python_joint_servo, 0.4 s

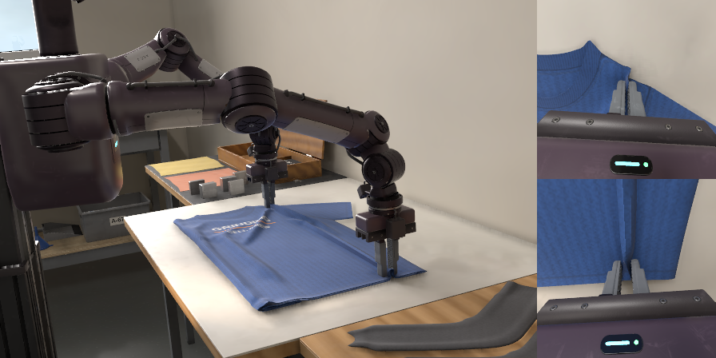R joints 92 3 -128 40 -64 29 -150, 642 -132 834, 0 0 -100, 97 23 0, 14. L joints -62 133 17 79 -41 27 45, 507 466 834, 0 0 -100, 98 21 0, 4. Torso joints 709. Base. Camera 238 -1248 1307, 15 96 -22, 98 -17 -8
right.servo_j([1.602, 0.053, -2.238, 0.697, -1.123, 0.512, -2.619])
right.gripper.move(0.014)
left.servo_j([-1.076, 2.324, 0.302, 1.385, -0.724, 0.470, 0.778])
left.gripper.move(0.004)
torso.move(0.709)
base.move(0.000, 0.000, 0.000)

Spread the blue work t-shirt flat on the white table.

right.servo_j([1.597, 0.056, -2.237, 0.700, -1.117, 0.505, -2.616])
right.gripper.move(0.008)
left.servo_j([-1.086, 2.326, 0.304, 1.380, -0.720, 0.469, 0.780])
left.gripper.move(0.005)
